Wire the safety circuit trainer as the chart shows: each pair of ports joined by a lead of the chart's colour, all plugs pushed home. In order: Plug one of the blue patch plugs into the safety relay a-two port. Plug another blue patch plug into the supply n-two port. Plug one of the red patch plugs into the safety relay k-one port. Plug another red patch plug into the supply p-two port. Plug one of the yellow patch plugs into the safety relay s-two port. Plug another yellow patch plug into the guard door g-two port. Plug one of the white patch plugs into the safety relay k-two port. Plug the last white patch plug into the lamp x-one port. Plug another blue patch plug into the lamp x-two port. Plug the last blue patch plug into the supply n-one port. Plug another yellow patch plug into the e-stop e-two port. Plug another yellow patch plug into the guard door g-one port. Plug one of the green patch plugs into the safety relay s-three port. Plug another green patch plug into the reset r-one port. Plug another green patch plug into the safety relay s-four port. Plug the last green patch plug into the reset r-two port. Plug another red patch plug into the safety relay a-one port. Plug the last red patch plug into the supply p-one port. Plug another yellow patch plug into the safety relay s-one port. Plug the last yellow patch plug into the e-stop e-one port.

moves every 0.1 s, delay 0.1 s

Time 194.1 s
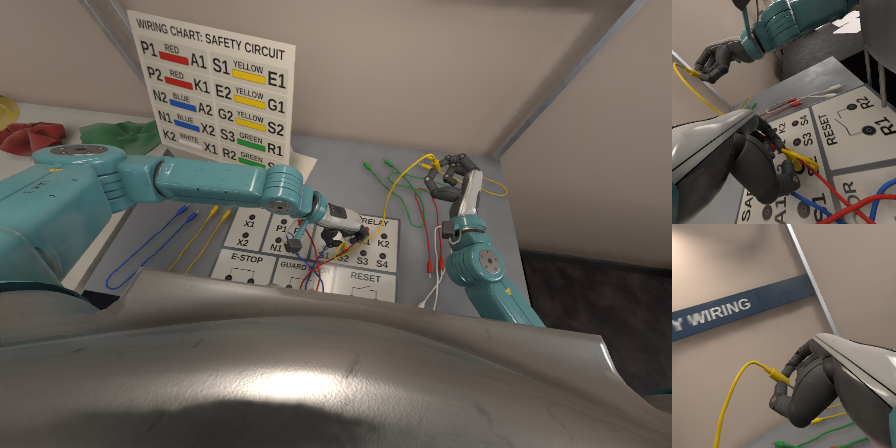C564 R552593333449524583574463556001t518535606i518557608m507545563e591600216 L505626301506598482402502479007t517469607i518437608m507457571e407567304

Lm500500502
Lm500500501
L500501499504500501500
L500501498508500502500
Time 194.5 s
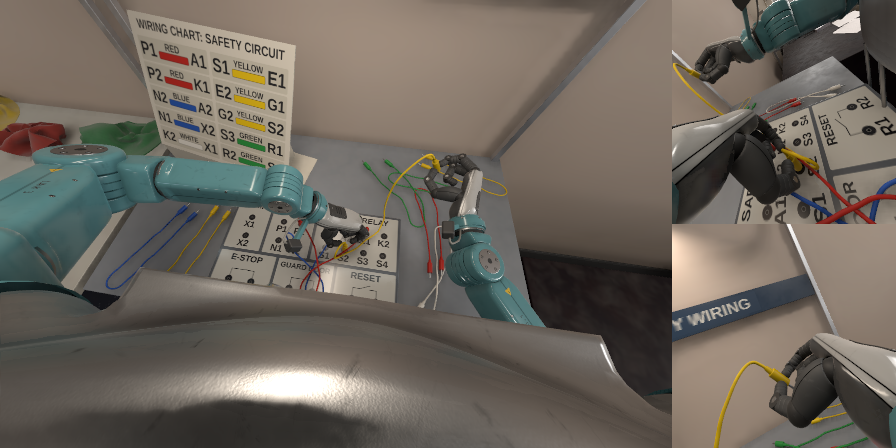C564 R552593333449524583574463556001t518535606i518557608m507545563e591600216 L505626301506598483402502479007t517469606i518437608m506457574e407567304

L500501497511500502500
L500500498512500502500
L500500499509500502500
hold
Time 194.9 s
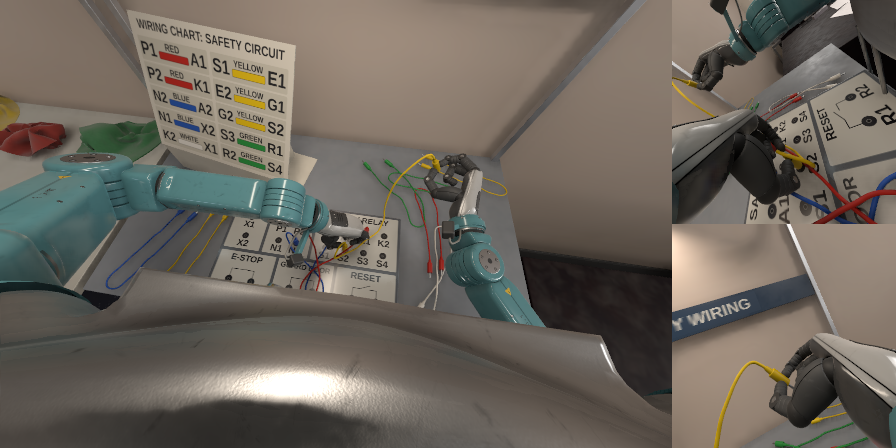C564 R552593333449524583574463556001t518535606i518557608m507545563e591600216 L505626301503600498402502479007t517469606i518437608m506457574e408570303

L500500500
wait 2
Lt500496500i500504500
Lt500495500i500505500
Rt503508496i502492495
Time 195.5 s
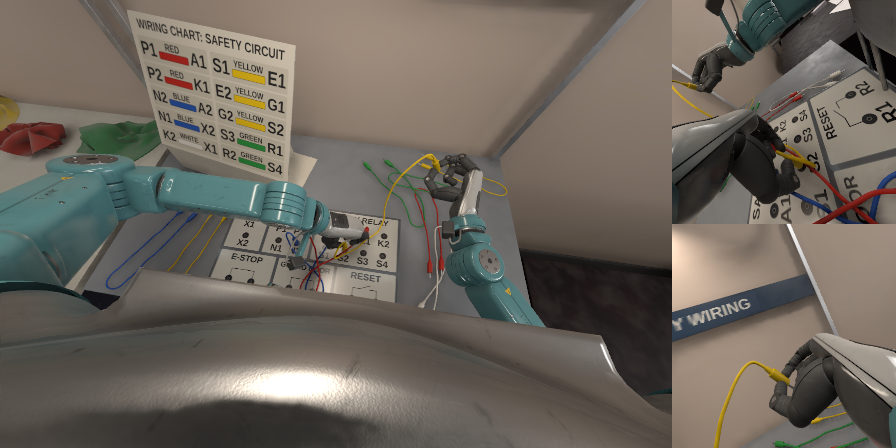C564 R552593333449524583574463556001t518535606i518557608m507545563e591600216 L504626301502600500402502479004t517467606i518439608m506457574e408570303

Li500505500
Li500505500
Lt500499500i500505500
Lt501498500i501505500
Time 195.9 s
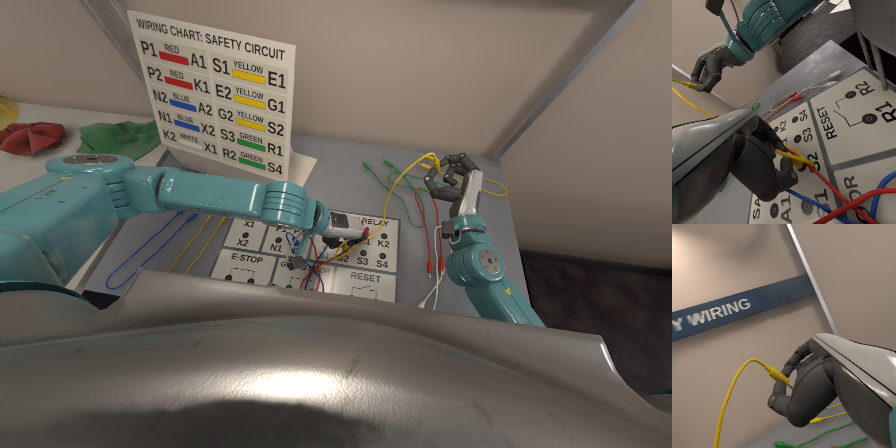C564 R552593333449524583574463556001t520535606i519557607m507545563e591600216 L504626301502600500402502479000t517464606i519444608m506457574e408570303

Lt501500499i501502499
Lt501495497i501506496m500500497
Lt501491495i502509494
Li502509495m500500497
